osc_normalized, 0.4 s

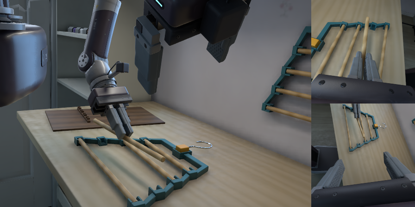R 303 -194 280, 23 64 -73, 92 10 37, 94. L 334 144 75, 22 -73 -65, -96 -28 -1, 11. Base. Camera 131 -526 315, 37 90 -23, 93 -37 7

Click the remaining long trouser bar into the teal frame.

[0.001, -0.005, -0.001, 0.000, 0.000, 0.000, -1.00, -0.024, -0.160, -0.002, -0.003, -0.006, -0.166, 1.00, 0.000, 0.000, 0.000]
